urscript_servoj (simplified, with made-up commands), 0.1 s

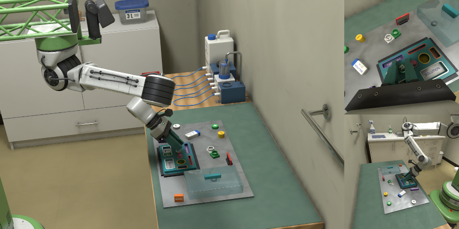R joints 35 89 -124 131 -151 89 128, 722 33 862, 65 -20 -73, -30 -95 0, 21. Torso joints 437. Base. Camera 598 -1555 1861, 6 88 -47, 99 -10 -7
servoj([0.6158, 1.5616, -2.1725, 2.2923, -2.6407, 1.5604, 2.2267])
rq_move(198)
set_torso([0.437])
set_base([0.000, 0.000, 0.0000])

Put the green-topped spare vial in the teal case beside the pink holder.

servoj([0.6136, 1.5442, -2.1880, 2.2804, -2.6604, 1.5590, 2.2295])
rq_move(206)
set_base([0.000, 0.000, 0.0004])
